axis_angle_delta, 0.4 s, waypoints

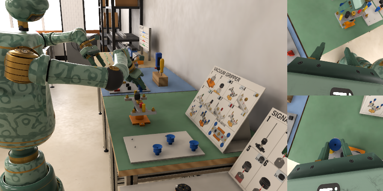R 601 61 157, 55 21 -81, 34 -94 -1, 36. L 425 258 238, 44 -46 -77, -72 -70 1, 64. Base. Camera 151 -1218 555, 32 89 -32, 94 -34 0

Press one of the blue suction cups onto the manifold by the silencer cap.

right position: 2.1 0.8 -1.4; rotation: 0.73 -0.68 -0.06 0.7; gripper: 2.6
left position: 0.0 0.0 0.0
base: 0.0 0.0 0.0
